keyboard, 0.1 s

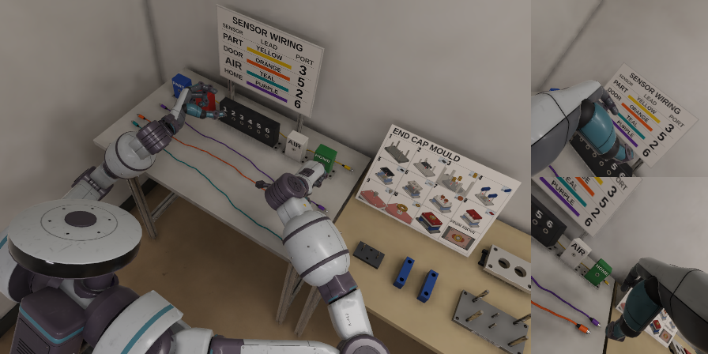R 213 1029 724, 36 92 15, 50 -33 80, 50, tips 22 6 153, 22 99 148, 8 54 93. L -120 910 985, 92 21 32, 27 21 -94, 50, tips 22 -6 153, 22 -98 147, 8 -55 93. Base. Camera 1183, 4 80 59, 100 -5 0

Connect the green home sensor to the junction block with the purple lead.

R> d4 i1 l1 x11 thumb 0 3 -4 index 1 -4 -3 L> a3 f9 w9 i1 j3 x11 thumb 0 -3 -4 index 1 3 -2
